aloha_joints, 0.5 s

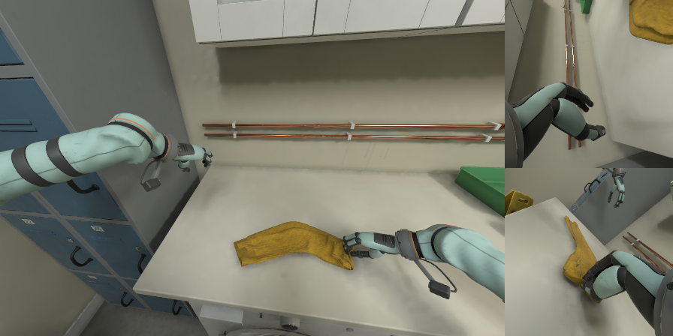R joints 43 63 -37 105 120 -55 -30, 486 -159 16, 9 31 -95, 27 91 32, 0, tips 12 38 101, 15 50 104, 4 48 103. L joints 73 94 -44 123 90 -67 18, 524 297 225, 47 34 -81, -67 74 -8, 39, tips 12 -13 105, 18 -65 105, 3 -65 106. Torso joints 214. Base. Head 15 24. Camera 167 24 481, 81 23 -54, 25 -97 -4
[1.267, 1.644, -0.770, 2.144, 1.575, -1.162, 0.322, 0.48, 0.012, -0.013, 0.105, 0.018, -0.065, 0.105, 0.003, -0.065, 0.106, 0.753, 1.103, -0.643, 1.840, 2.102, -0.963, -0.525, 0.00, 0.012, 0.038, 0.101, 0.015, 0.050, 0.104, 0.004, 0.048, 0.103, 0.214, 0.000, 0.000, 0.000, 0.260, 0.419]

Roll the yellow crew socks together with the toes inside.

[1.267, 1.644, -0.770, 2.144, 1.575, -1.162, 0.322, 0.49, 0.013, -0.013, 0.105, 0.018, -0.064, 0.105, 0.003, -0.065, 0.105, 0.753, 1.092, -0.639, 1.841, 2.096, -0.952, -0.528, 0.00, 0.017, 0.064, 0.086, 0.016, 0.028, 0.094, 0.004, 0.038, 0.099, 0.214, 0.000, 0.000, 0.000, 0.260, 0.421]
